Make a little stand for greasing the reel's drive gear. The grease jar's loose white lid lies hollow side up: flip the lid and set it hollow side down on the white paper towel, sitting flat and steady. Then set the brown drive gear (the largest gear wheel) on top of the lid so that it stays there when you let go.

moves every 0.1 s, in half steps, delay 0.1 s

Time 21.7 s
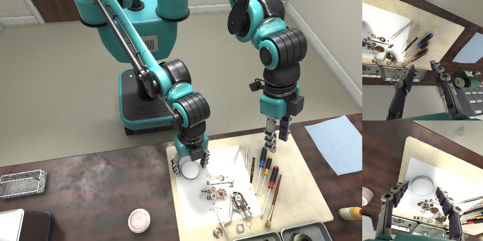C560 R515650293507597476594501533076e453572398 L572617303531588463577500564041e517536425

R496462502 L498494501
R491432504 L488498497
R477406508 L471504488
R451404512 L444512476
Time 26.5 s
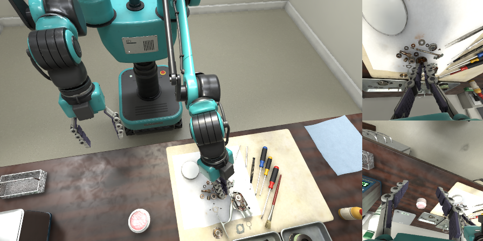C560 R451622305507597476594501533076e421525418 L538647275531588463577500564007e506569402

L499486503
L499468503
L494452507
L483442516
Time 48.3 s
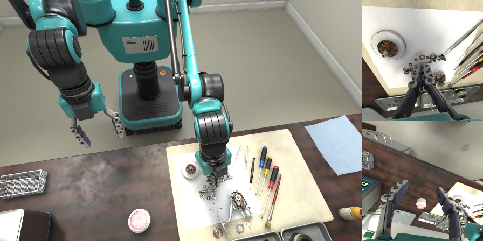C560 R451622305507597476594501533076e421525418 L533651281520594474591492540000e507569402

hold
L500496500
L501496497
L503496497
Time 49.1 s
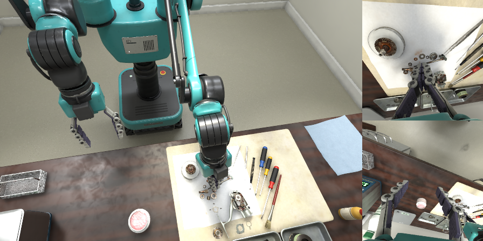C560 R451622305507597476594501533076e421525418 L534651280520594474591492540000e507572402

L504496494
hold
L502494499
L500488500
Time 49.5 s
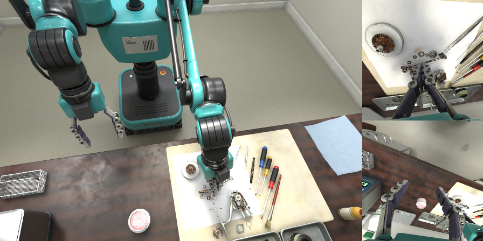C560 R451622305507597476594501533076e421525418 L535651278520594474591492540000e507575401

L499480503
L499468503
L499460503
L499468503
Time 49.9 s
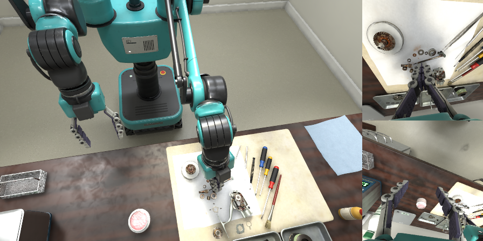C560 R451622305507597476594501533076e421525418 L535648278520594473591492540000e507574401

hold
hold
hold
hold
hold
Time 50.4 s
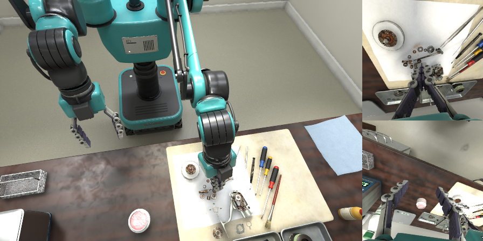C560 R451622305507597476594501533076e421525418 L534645278520594473591492540000e507573401

hold
L522496510499504503510
L545496518501506506500
L570498527501508513500
L578500530502510514500
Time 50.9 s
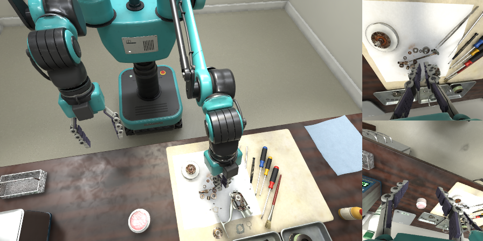C560 R451622305507597476594501533076e421525418 L541645281516595473593495538010e511571403

L567512526
L546522517501504506500
L523518508
L509508505
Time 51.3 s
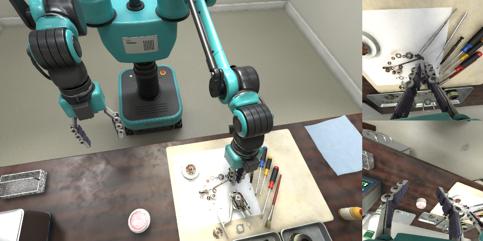C560 R451622305507597476594501533076e421525418 L550648284510596473594500535010e517571404

hold
hold
hold
hold
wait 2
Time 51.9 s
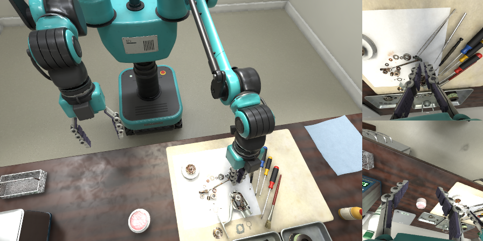C560 R451622305507597476594501533076e421525418 L551649284510596473594500535010e517571404

hold
L498496501
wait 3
L499502503
L499508503
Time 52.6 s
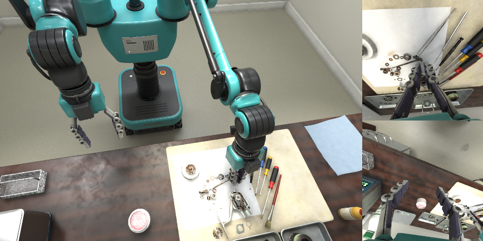C560 R451622305507597476594501533076e421525418 L550649284510596473594500535010e517572404

L499510503
L499510503
L497506503
L498502505
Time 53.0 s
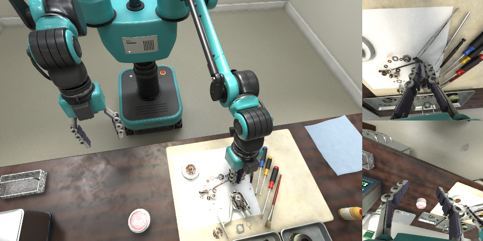C560 R451622305507597476594501533076e421525418 L550651284510596473594500535010e517572404

hold
hold
hold
hold
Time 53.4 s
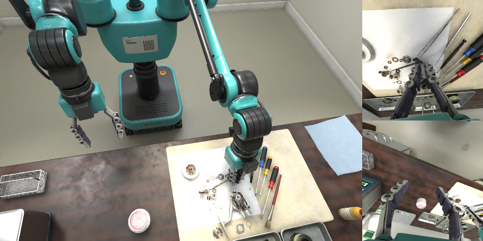C560 R451622305507597476594501533076e421525418 L550651284510596473594500535010e517572404

hold
hold
hold
hold
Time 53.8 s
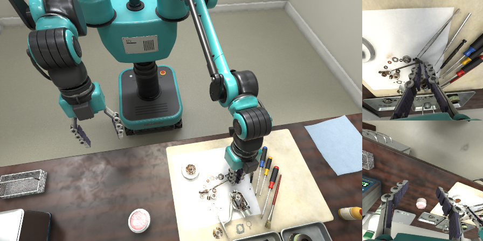C560 R451622305507597476594501533076e421525418 L550651284510596473594500535010e517572404

hold
hold
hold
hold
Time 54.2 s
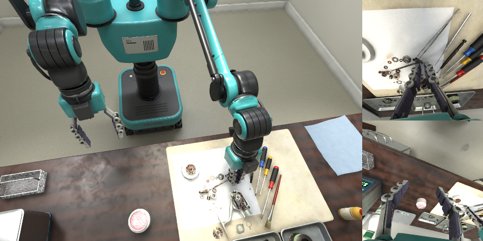C560 R451622305507597476594501533076e421525418 L550651284510596473594500535010e517572404

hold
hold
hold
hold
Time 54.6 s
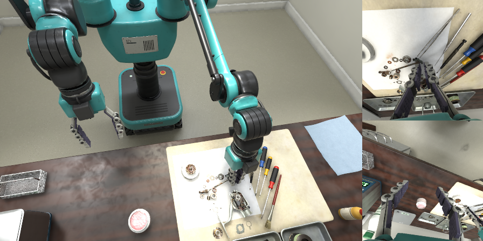C560 R451622305507597476594501533076e421525418 L550651284510596473594500535010e517572404

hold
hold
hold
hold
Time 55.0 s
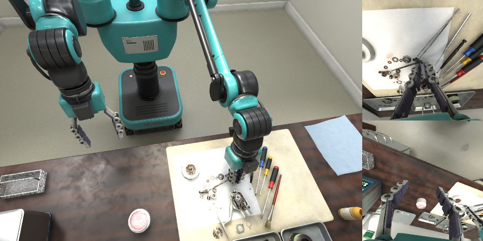C560 R451622305507597476594501533076e421525418 L550651284510596473594500535010e517572404

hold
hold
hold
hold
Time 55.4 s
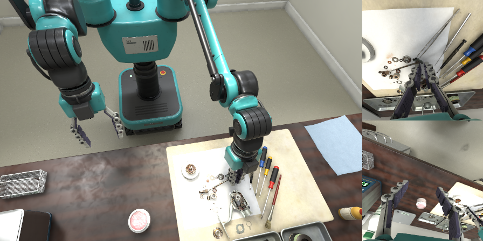C560 R451622305507597476594501533076e421525418 L550651284510596473594500535010e517572404

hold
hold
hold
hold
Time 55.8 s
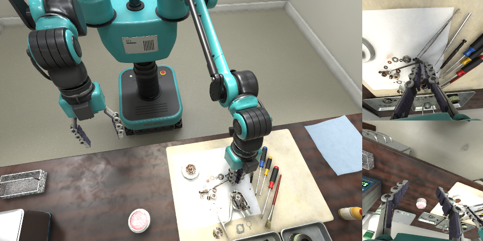C560 R451622305507597476594501533076e421525418 L550651284510596473594500535010e517572404

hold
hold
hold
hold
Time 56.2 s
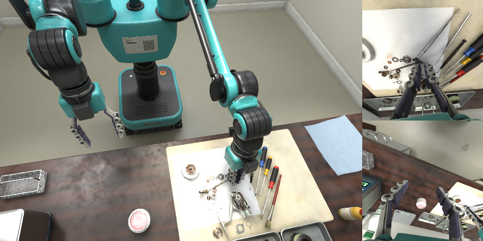C560 R451622305507597476594501533076e421525418 L550651284510596473594500535010e517572404

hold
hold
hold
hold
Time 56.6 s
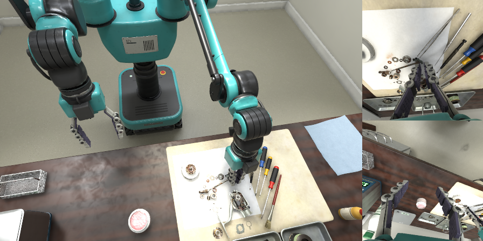C560 R451622305507597476594501533076e421525418 L550651284510596473594500535010e517572404

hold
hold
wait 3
L499496503500500500495
L499496503500500500495
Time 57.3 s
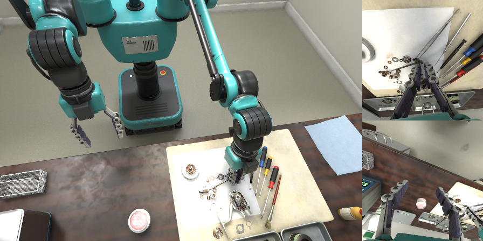C560 R451622305507597476594501533076e421525418 L550651284510596473594500535010e517572404

L499496503500500500495
hold
hold
hold
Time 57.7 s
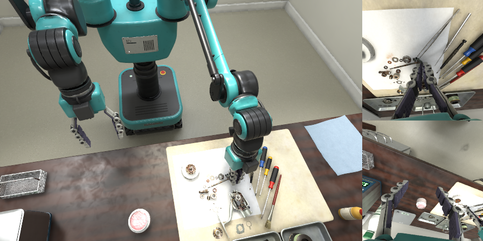C560 R451622305507597476594501533076e421525418 L550651284510596473594500535004e517572404

hold
hold
hold
hold
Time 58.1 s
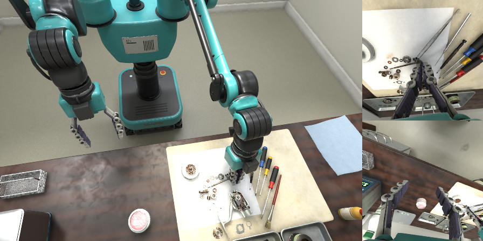C560 R451622305507597476594501533076e421525418 L550651284510596473594500535004e517572404

hold
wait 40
L499490503
L499484503
L499478503
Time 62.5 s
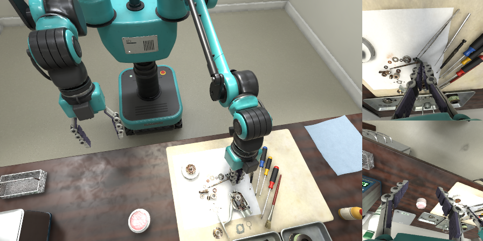C560 R451622305507597476594501533076e421525418 L550650284510596473594500535004e517571404

L499478503
L499482503
hold
hold
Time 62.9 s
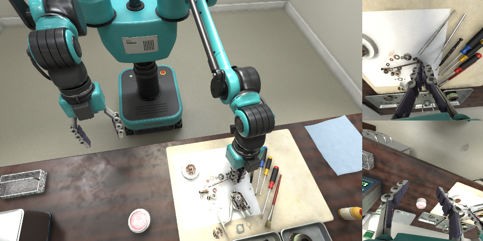C560 R451622305507597476594501533076e421525418 L550648284510596473594500535004e517570404

hold
hold
R512498502501498493460 L499482503
R525498502504496483460 L499466503
R545500503505494472460 L497454503
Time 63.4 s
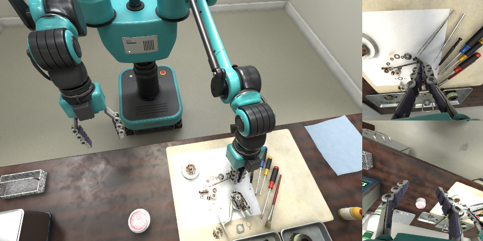C560 R453622305511597477594497534059e421526418 L550646284510596473594500535004e517569404

R555500503506494463465 L498450505
R564502503508492457500 L498450512498502501500
R568502502507492456500 L500450520498504501500
R571500503508492453500 L497454529498508501500
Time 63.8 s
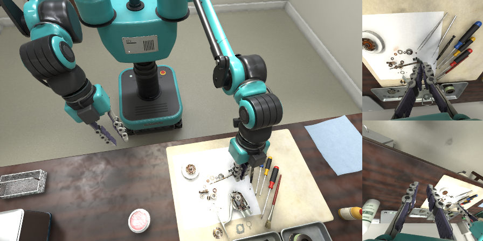C560 R464623306534592482589474537024e420528415 L550638286509596473594500534004e517563406

R569500503508492453500 L497458538500510500500
R569500503508490453500 L497462545501510502500
R568500502508490453500 L499466548501510502500
R570500501509490455500 L499468548501512502500
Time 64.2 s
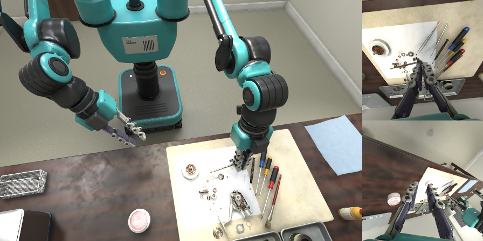C560 R476623306559580489577449540024e420533409 L550631293507596472596501528004e516552412

R569500503511490454500 L497468549501512502500
R569500503511490454500 L497466549501512502500
R567500504511490454500 L497466549501512502500
R568500502509490455500 L497466549500512500500
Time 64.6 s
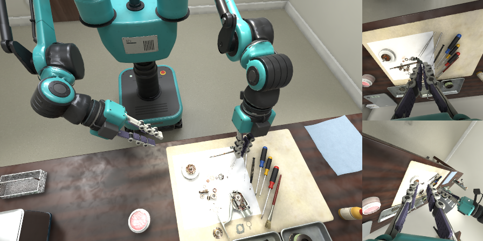C560 R488624306578562498558428539024e421541402 L549626301504596472598502521004e516542419

R569500503511490454500 L499468548500512500500
R566500502511490454500 L497470545501512502500
R566500502511490454500 L497472540501510502500
R566498502509490455500 L496480528
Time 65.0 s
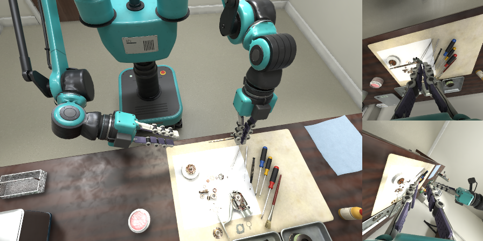C560 R499624307591542506537415537024e422550396 L549622308502596471599502515004e515536424

R566498502509490455500
R564498503510490457500
R562500502511490459500
R551500502509490464500
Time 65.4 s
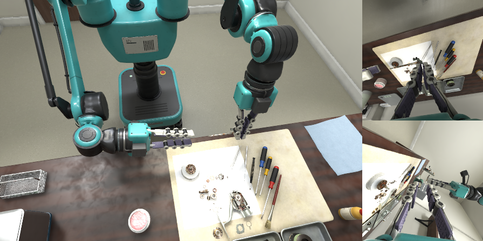C560 R512625307598513515508406532024e428569388 L549620310501596471599502513004e515533427

R538498503506492473500
R521496504504496483500
R508496503
hold
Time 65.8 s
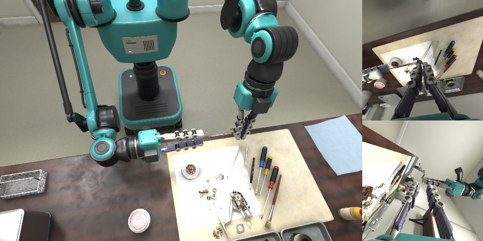C560 R517625307598500518495404529024e430579386 L549620310501596471599502513004e515533427

hold
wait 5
R496496502
hold
hold
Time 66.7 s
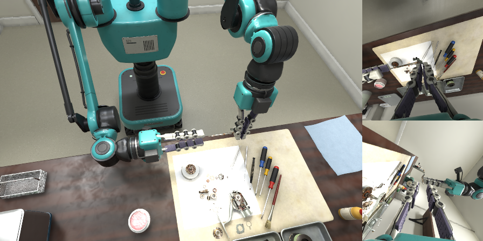C560 R517625307598500518495404529024e430579386 L549620310501596472599502513004e515533427

hold
R514494507
R531492511499500503500
R545492514
R547494513
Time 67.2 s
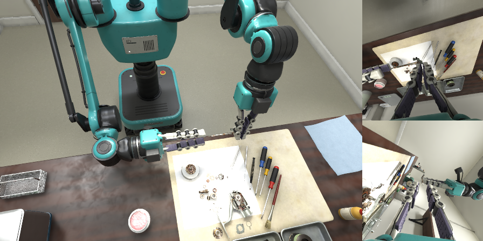C560 R519625308598500518495404529024e431578387 L549620310501596472599502513004e515533427

R544496512
R539498510
R527498506
hold
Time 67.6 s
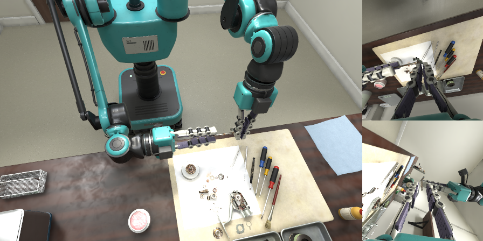C560 R528624310598501518496405529024e436579388 L549620310501596472599502513004e515533427

R501496502
hold
hold
R499496503500500500476
hold
